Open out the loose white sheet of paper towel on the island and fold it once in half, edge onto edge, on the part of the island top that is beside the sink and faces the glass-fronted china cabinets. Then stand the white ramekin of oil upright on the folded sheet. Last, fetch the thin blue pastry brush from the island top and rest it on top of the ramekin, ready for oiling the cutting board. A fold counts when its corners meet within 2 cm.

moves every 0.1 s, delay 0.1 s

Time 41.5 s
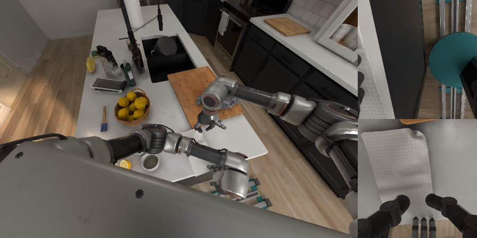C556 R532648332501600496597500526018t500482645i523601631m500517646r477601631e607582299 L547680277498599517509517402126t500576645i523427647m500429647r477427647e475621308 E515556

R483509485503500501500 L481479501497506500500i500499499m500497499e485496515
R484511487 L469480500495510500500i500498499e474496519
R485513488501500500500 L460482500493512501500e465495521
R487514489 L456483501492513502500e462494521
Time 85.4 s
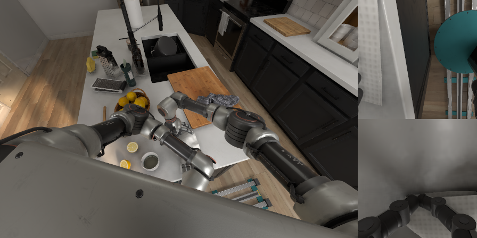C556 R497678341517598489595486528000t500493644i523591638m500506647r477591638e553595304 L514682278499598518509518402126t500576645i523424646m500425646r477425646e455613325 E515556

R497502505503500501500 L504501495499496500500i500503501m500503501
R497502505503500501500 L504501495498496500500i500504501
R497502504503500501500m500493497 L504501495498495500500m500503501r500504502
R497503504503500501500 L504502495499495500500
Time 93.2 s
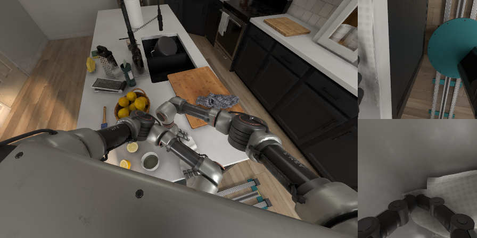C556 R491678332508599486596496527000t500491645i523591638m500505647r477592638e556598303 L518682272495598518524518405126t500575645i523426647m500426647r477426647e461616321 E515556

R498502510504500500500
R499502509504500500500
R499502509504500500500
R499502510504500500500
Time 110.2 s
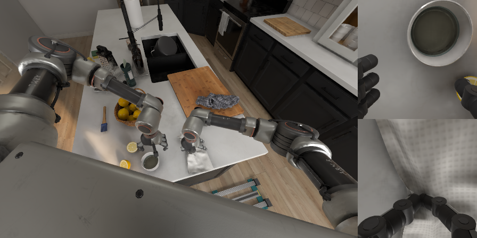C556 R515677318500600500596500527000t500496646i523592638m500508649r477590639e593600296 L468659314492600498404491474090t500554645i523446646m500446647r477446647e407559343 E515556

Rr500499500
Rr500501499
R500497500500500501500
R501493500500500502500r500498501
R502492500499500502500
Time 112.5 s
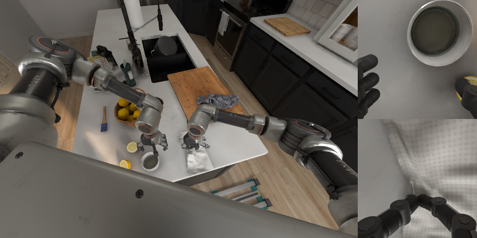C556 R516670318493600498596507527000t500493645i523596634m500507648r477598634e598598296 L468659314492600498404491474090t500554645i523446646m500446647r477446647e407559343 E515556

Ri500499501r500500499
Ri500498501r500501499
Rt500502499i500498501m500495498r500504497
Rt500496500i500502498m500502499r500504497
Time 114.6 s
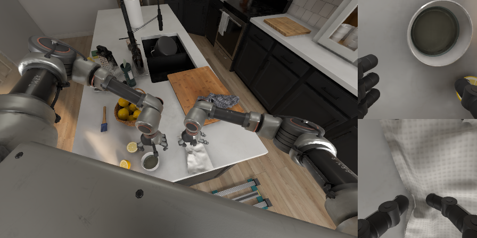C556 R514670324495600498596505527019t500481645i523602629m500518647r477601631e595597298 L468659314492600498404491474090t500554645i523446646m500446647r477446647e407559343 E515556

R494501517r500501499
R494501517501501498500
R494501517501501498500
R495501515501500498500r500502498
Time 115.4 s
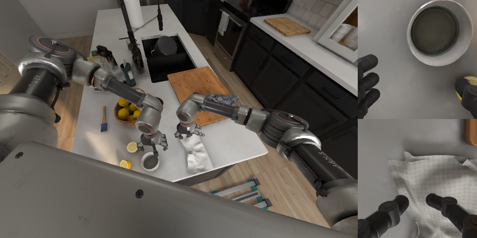C556 R510671335500600500597500526019t500481645i523602629m500518647r477601631e584595302 L469659314492600498404491474090t500554645i523446646m500446647r477446647e407559343 E515556

hold
R499503500501500499500
R495510502501500498500
R493514503501500497500
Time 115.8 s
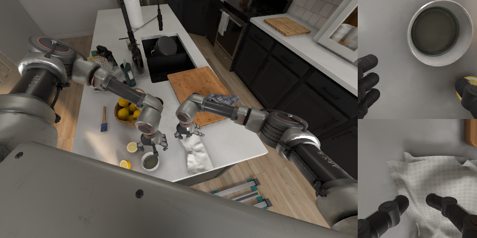C556 R509672335501600501597499526019t500481645i523602629m500518647r477601631e583595302 L468659314492600498404491474090t500554645i523446646m500446647r477446647e407559343 E515556

R494513502501500497500
R496511501
R498510500
R500507500
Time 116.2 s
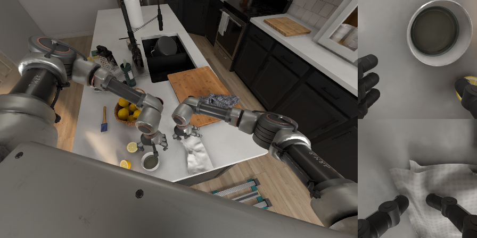C556 R507677336504600501596495526019t500481645i523602629m500518647r477601631e578597302 L469659314492600498404491474090t500554645i523446646m500446647r477446647e407559343 E515556

R501504500
R501502500
hold
hold
Rt500504501m500494500r500502498
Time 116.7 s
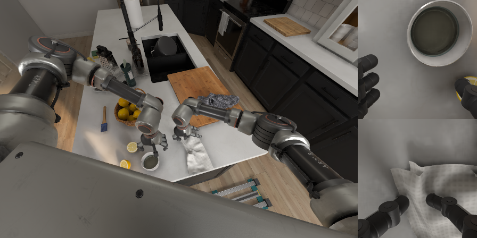C556 R507678336504600502596496526019t500481644i523602629m500518647r477601631e578598302 L468659314492600498404491474090t500554645i523446646m500446647r477446647e407559343 E515556

hold
Rm500494500
Rt500505500m500494500
Rt500506500m500494500
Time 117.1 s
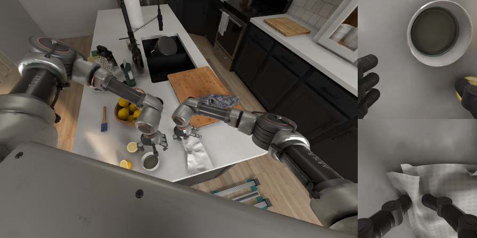C556 R507678336504600502596496526009t500485645i523602629m500511647r477600631e578598302 L469659314492600498404491474090t500554645i523446646m500446647r477446647e407559343 E515556

Rm500494500
Rt500505500m500494500
Rt500505500m500494500
Rt500505500m500493499
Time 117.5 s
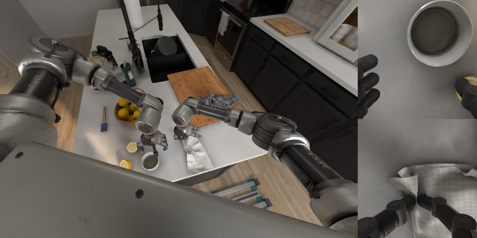C556 R507678336504600502596496526000t500489645i523602629m500507648r477600631e577598302 L468659314492600498404491474090t500554645i523446646m500446647r477446647e407559343 E515556

Rt500504499m500494498r500502498
Rt500507497i500496503m500489495r500499500
Ri500495505r500497502
Ri500494505r500497502
Ri500494505r500499501
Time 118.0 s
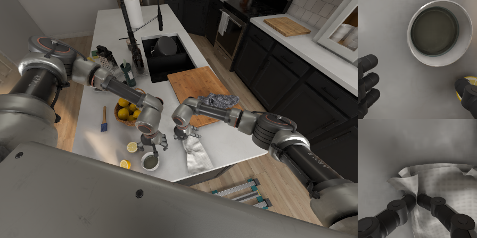C556 R507678336504600502596496526000t500489646i523600631m500507648r477596635e577598302 L468659314492600498404491474090t500554645i523446646m500446647r477446647e407559343 E515556

Ri500495504r500501499
Rr500501499
hold
Rr500497502
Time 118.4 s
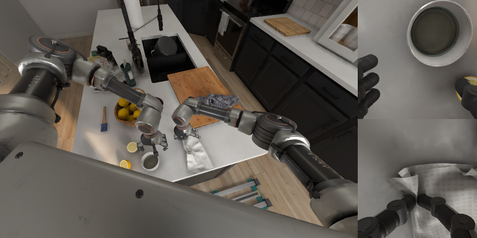C556 R507678336504600502596496526000t500489646i523592638m500506648r477593637e577598302 L468659314492600498404491474090t500554645i523446646m500446647r477446647e407559343 E515556

R501500500
R502496501499500501500i500501499r500497502
R502491501499500502500r500497501
R503488501499500503500r500498501
R504486501498500504500r500497502
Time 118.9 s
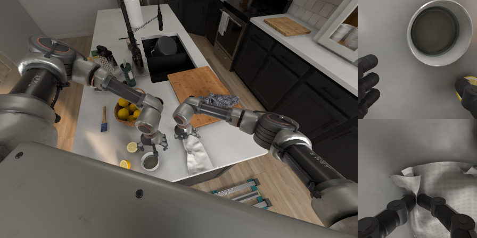C556 R507676336503600501596497526000t500489646i523591639m500506648r477590639e579597302 L468659314492600498404491474090t500554645i523446646m500446647r477446647e407559343 E515556

R507485501498500504500
R507485501499500504500
R507486502499500504500
R505489502499500503500
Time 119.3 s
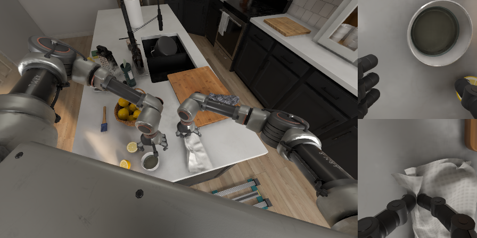C556 R510669336496600499596504526000t500489646i523590639m500506648r477587641e586595302 L468659314492600498404491474090t500554645i523446646m500446647r477446647e407559343 E515556

hold
hold
hold
hold
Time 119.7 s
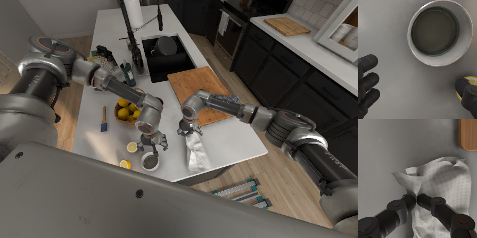C556 R511667337494600498596506526000t500489646i523590639m500506648r477587641e588594302 L468659314492600498404491474090t500554645i523446646m500446647r477446647e407559343 E515556

R501500500499500503500 L507500498500498499500t500504500i500497500m500497500r500497500
R502500500498500507500 L515500495501497499500t500508500i500493500m500492500r500493500
R503500500498500508500 L523500493502496499500i500493500m500493500r500493500
R504499501498500508500 L529500492503495499500
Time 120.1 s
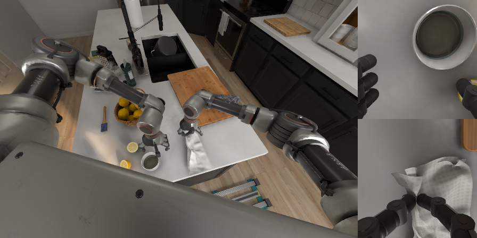C556 R511667337489599497596511526000t500489646i523590639m500506648r477587641e590595300 L472659313493600498404492472096t500558645i523443647m500443647r477444647e410560344 E515556

R503499501498500508500 L531499491503495499500
R502500501498500508500 L530500491502495498500
R502500500498500508500 L529501492502495498500
R502500501498500507500 L527502493502495498500t500501500
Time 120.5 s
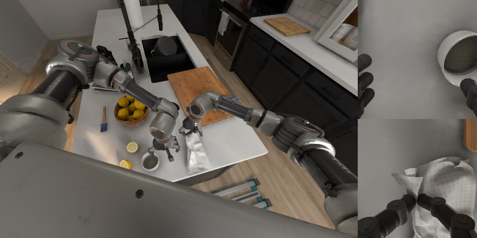C556 R512667337476597493594524526000t500489646i523590639m500506648r477587641e595599296 L486659309495600502407496464105t500562645i523439647m500439647r477439647e427565347 E515556

L524504497
L520507500501499500500
L515507502
L511507503
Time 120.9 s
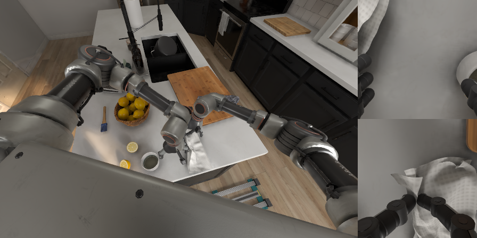C556 R512667337472596492592529525000t500489646i523590639m500506648r477587641e596599296 L496662308495600504408497460105t500563645i523439647m500439647r477439647e436569347 E515556

L506504502500500499500
hold
L500500500
hold
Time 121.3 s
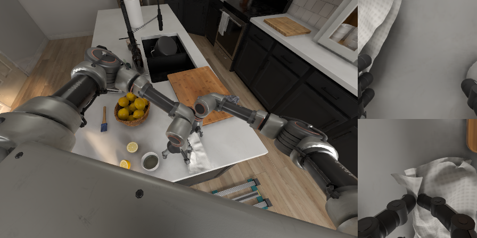C556 R512667337472596492592529525000t500489646i523590639m500506648r477587641e597599296 L498663309496600504408498460106t500563645i523439647m500439647r477439647e437570347 E515556

L500501500
Ri500504497m500490496r500501499 L501505500500501500500
Rt500506498i500505496m500491497r500502498 L502509500500502500500
Rr500503498 L502511500500502500500
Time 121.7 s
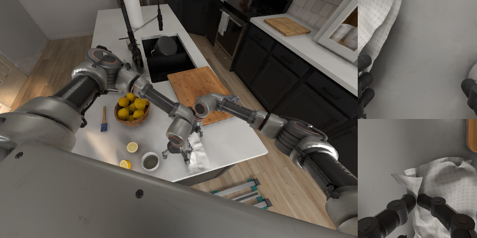C556 R512667337472596492592529525000t500489646i523590639m500506648r477587640e597599296 L498665309496600504408498461106t500563645i523439647m500439647r477439647e438571347 E515556

Ri500506496m500492497r500504498 L502512500500502500500
Rr500504498 L501511500
Rt500506498i500506495r500503498 L501510499500501500500
L501510500
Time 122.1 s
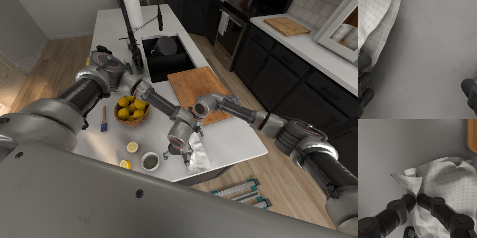C556 R512667337472596492592529525000t500489646i523594637m500506648r477592638e597599296 L499670308496600504407497463106t500563645i523439647m500439647r477439647e439574346 E515556

L501510500
Rr500502499 L500510500
Ri500505496 L500510500
Rr500501499 L501510500
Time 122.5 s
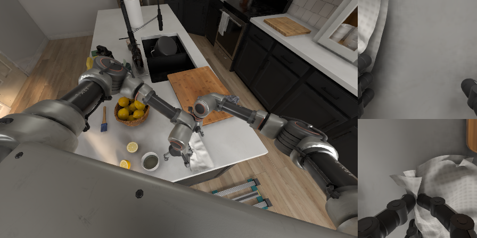C556 R512667337472596492592529525000t500489646i523593637m500506648r477595636e597599296 L499674309496600504407497464106t500563645i523439647m500439647r477439647e440577346 E515556

Rr500503497 L501510500
L500510500
L500509500
hold
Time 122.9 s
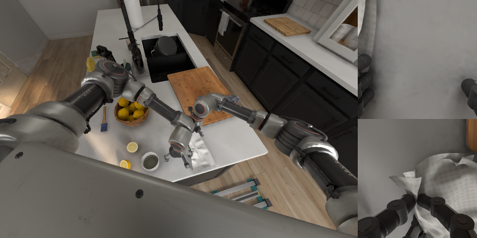C556 R512667337472596492592529525000t500489646i523595636m500506648r477593637e597599296 L500678309496600504407498464106t500563645i523439646m500439647r477439647e440579345 E515556

hold
hold
R501500500
R501499500t500505498m500493497 Li500501501
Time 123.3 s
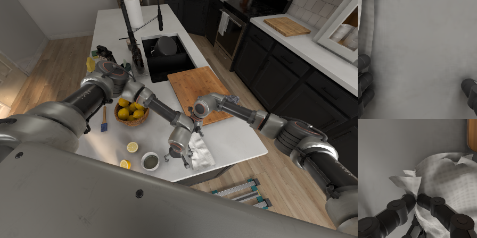C556 R512667337472596492592529525000t500489646i523595636m500506648r477593637e597599296 L500678309497600504407499463106t500563645i523438646m500439647r477439647e440579345 E515556

R502496501
R504493501i500504497r500506495
R506491501500500499500
R507492501
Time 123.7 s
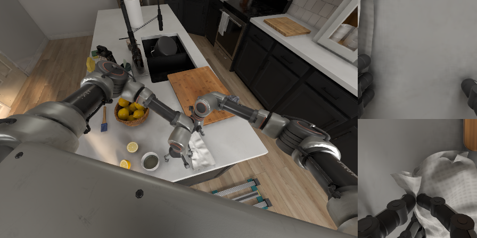C556 R514664337472596492592529525000t500489646i523597634m500506648r477594636e598598296 L500678309497600504407499463106t500563645i523438646m500439647r477439647e440579345 E515556

R507492502i500502498 Li500501501
R508493502501500499500m500494497
R509494502
R509494502500500499500
